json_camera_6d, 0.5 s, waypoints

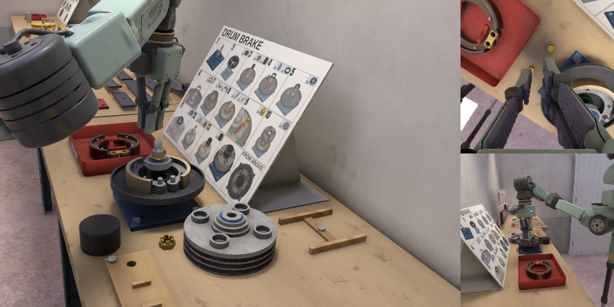R -154 -62 864, -16 89 43, 87 33 -36, 14. Base. Camera 410, 7 -92 -39
{"arm": {"position": [-0.154, -0.062, 0.864], "rotation": [0.460, -0.316, 0.830, 0.874, 0.326, -0.361], "gripper": 0.014}, "base": [0.000, 0.000, 0.000]}

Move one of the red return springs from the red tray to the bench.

{"arm": {"position": [-0.197, -0.066, 0.911], "rotation": [-0.616, -0.351, 0.706, 0.766, -0.055, 0.641], "gripper": 0.014}, "base": [0.000, 0.000, 0.000]}
